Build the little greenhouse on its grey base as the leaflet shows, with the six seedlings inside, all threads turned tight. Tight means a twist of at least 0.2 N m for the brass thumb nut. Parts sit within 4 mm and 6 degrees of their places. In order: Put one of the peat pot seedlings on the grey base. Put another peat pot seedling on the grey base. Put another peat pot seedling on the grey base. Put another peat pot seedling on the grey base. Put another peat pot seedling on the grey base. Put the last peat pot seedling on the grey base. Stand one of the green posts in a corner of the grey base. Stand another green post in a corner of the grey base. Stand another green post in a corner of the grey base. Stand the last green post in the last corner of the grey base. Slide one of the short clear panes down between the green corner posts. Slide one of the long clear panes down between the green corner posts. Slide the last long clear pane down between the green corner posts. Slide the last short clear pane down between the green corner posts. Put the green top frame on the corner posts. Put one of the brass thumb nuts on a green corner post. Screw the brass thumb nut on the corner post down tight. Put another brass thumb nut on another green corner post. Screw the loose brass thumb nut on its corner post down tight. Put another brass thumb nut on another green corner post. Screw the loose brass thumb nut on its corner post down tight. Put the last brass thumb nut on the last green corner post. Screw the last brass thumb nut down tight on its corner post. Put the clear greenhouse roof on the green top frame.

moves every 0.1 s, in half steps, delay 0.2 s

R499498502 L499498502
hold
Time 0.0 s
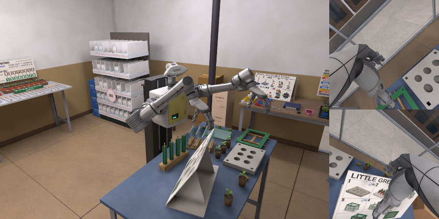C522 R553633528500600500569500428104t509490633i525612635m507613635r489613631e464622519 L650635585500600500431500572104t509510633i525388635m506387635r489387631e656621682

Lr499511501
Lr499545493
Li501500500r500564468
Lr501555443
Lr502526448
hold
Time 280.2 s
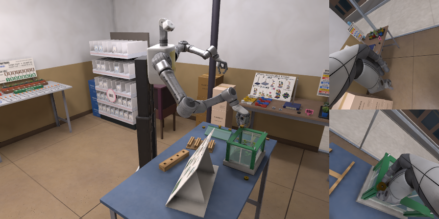C522 R631667591499600499590500457017t515527634i517572635m507548573r489545564e529618560 L637617779500600499400500501018t516466634i526432635m507432635r489456571e545561840

R496498498503396499500i499501500m500498504r500499505e496408448
R499496497503402499500m500499504r500500505
R497496496504414500500
R497496496504424500500m500500502r500500502
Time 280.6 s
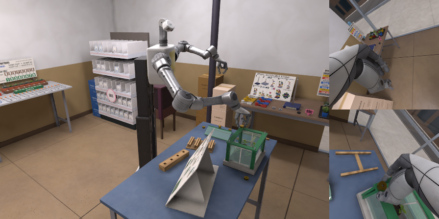C522 R631667591499600498597502524017t515527634i516573635m507546577r489543568e528600549 L637617779500600500400500501018t516466634i526432635m507432635r489456571e545561840

R497496496503424499500m500500502r500500501
R499494497502418501500
R499494502502408501500m499501502
R498494504504406502500
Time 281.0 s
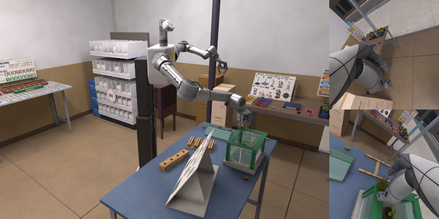C522 R631667590500600498561501580017t515527634i516574635m507546579r489543571e537589549 L637617779500600500400500501018t516466634i526432635m507432635r489456571e545561840

R498494504504438502500
hold
hold
hold
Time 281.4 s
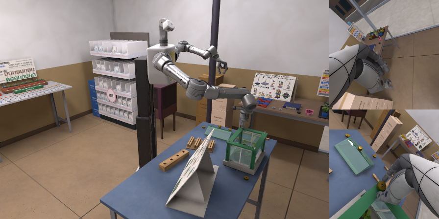C522 R631667591500600500520500598017t515527634i516574635m506547580r489544571e546591555 L638617779500600500400500501018t516466634i526432635m507432635r489456571e545561840

R496502500500496500500t500502500i500498500
R499506502500494500500t501505500i500495500
R499504502500496500500t501505500
Rt501505500i501494500
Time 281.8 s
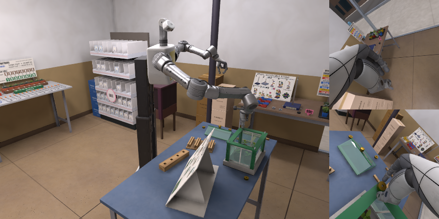C522 R631667591500600500518500598015t515529634i516573636m506547580r489544571e547592556 L637617779500600500400500501018t516466634i526432635m507432635r489456571e545561840

Rt501504500i501494500
Rt500499500i500497500
Rt501513496i501488496m500500498r500500499
Rt503526491i504476490m500500496r500500497
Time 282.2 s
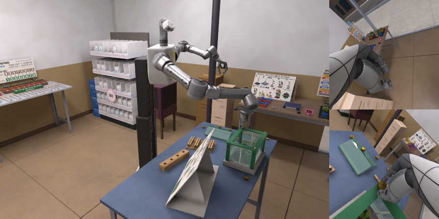C522 R631668591500600500517500599010t515531635i517569636m506547580r489544571e547592556 L637617779500600500400500501018t516466634i526432635m507432635r489456571e545560840

Rt504536485i506467484
R498498499500502500500t504534485i506468485m500500497r500500497
R497498501500514500500t504535485m500500497r500500497
R496498500500528500500t504534486i505468485m500500497r500500497
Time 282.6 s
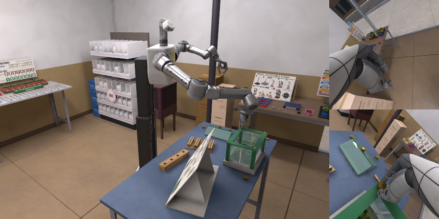C522 R631668591500600500518500598007t516533634i518567635m506547577r489544568e547592556 L637617779500600500400500501018t516466634i526432635m507432635r489456571e545561840

R496498498500546500500t504534486m500500497r500500497
R496498498500562500500t504534485m500500497r500501497
R496498498500566500500t504534485m500500497r500501497
R496498500501558498500t504534485m500500497r500501497
